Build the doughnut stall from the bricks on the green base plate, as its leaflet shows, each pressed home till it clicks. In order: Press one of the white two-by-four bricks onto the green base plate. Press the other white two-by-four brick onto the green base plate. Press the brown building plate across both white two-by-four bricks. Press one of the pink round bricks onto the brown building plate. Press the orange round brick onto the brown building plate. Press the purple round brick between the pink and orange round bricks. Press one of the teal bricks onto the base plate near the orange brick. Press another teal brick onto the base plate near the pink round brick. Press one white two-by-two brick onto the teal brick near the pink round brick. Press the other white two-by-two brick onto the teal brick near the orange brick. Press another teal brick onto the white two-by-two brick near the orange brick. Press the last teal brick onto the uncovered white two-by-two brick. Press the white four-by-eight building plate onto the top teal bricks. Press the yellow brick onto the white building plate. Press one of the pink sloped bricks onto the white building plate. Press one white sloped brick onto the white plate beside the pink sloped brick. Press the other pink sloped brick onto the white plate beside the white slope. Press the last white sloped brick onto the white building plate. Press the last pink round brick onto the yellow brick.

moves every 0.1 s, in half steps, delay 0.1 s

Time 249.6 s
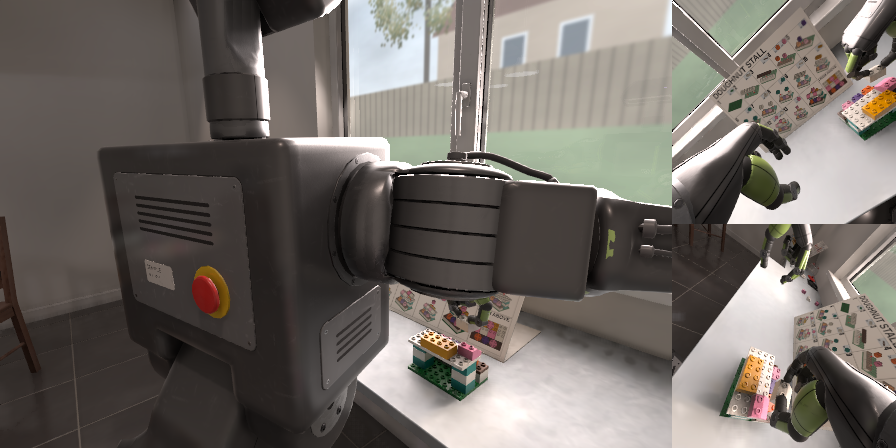C513 R558584405500600499457501590011t518529607i518564608m506544566r490542559l478541553e601525315 L505570440500600500419500441040t515481625i524426626m506426625r490460566l479461559e415530456

R475506505502468499500
R481512503502478499500
R489512499500488500500
R494510500500494500500
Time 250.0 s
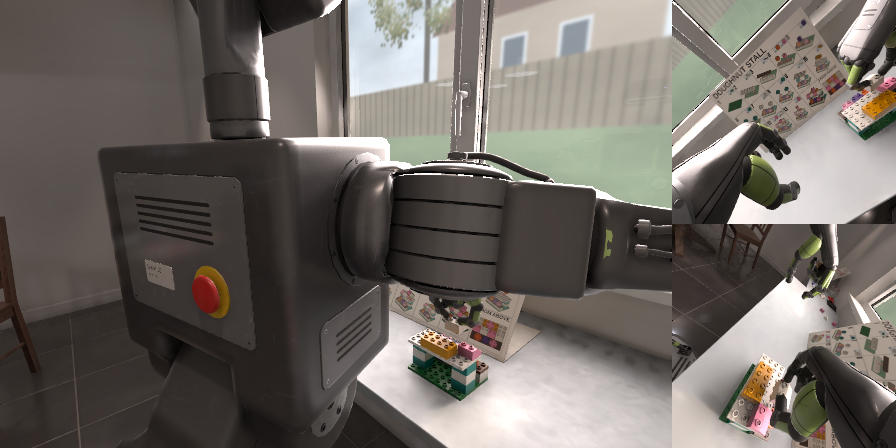C513 R553586406500600500439500579011t518529607i518564608m506544566r490542559l478541553e600526320 L505570440500600500419500441040t515481625i524426626m506426625r490460566l479461559e415530456

hold
hold
R499498498
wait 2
R500502497500504503500
R499510496500508503500
